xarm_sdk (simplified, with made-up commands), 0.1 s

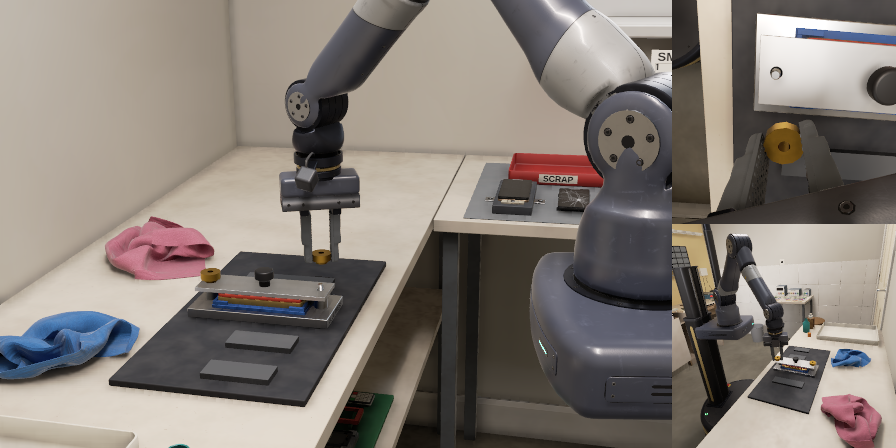R 444 -284 91, 0 0 -100, 98 19 0, 27. Base. Camera 323 979 557, 7 -95 -32, -100 -7 -2
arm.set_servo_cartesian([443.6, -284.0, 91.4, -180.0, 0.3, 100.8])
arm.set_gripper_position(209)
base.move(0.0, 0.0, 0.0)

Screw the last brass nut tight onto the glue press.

arm.set_servo_cartesian([442.4, -251.4, 86.8, -180.0, 0.2, 124.5])
arm.set_gripper_position(132)
base.move(-0.1, 0.0, 0.0)
